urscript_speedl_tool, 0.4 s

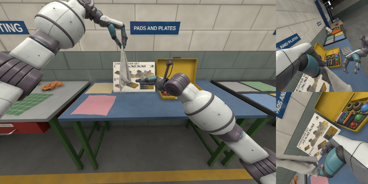R 17 230 569, -92 15 36, 39 38 84, 47, tips 21 25 153, 30 92 155, 6 92 154. L -98 25 648, 27 96 4, -88 26 -40, 0, tips 20 -52 153, 34 -61 155, 7 -61 155. Base. Camera 1301, 0 48 88, 100 0 0

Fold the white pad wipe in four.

speedl(in_tool([0.000, 0.000, 0.000, 0.00, 0.00, 0.00]), a=5) # right
rq_move(153) # right
set_thumb([0.000, 0.000, 0.000]) # right
set_index([0.000, 0.000, 0.000]) # right
set_middle([0.000, 0.000, 0.000]) # right
speedl(in_tool([0.000, 0.000, 0.000, 0.00, 0.00, 0.00]), a=5) # left
rq_move(255) # left
set_thumb([0.000, 0.000, 0.000]) # left
set_index([0.000, 0.000, 0.000]) # left
set_middle([0.000, 0.000, 0.000]) # left
set_base([0.000, 0.000, 0.000])
